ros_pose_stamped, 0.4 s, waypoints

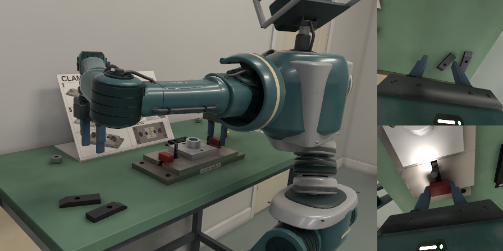R 340 -73 58, 0 1 -100, 100 -1 0, 46. L 359 420 131, 0 0 -100, -100 -1 0, 60. Base. Camera -401 874 431, 66 -71 -26, -72 -69 7
right_pose: {position: {x: 0.3404, y: -0.0726, z: 0.0585}, orientation: {x: -0.711, y: -0.703, z: -0.002, w: 0.001}}
right_gripper: {position: 0.0456}
left_pose: {position: {x: 0.3594, y: 0.4203, z: 0.1313}, orientation: {x: 0.709, y: -0.705, z: -0.001, w: 0.002}}
left_gripper: {position: 0.0596}
base: {forward: 0.0000, left: 0.0000, turn_left: 0.000}

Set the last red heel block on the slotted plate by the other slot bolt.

right_pose: {position: {x: 0.3404, y: -0.0727, z: 0.0526}, orientation: {x: -0.708, y: -0.706, z: -0.002, w: 0.002}}
right_gripper: {position: 0.0336}
left_pose: {position: {x: 0.3594, y: 0.4204, z: 0.1315}, orientation: {x: 0.709, y: -0.705, z: -0.001, w: 0.002}}
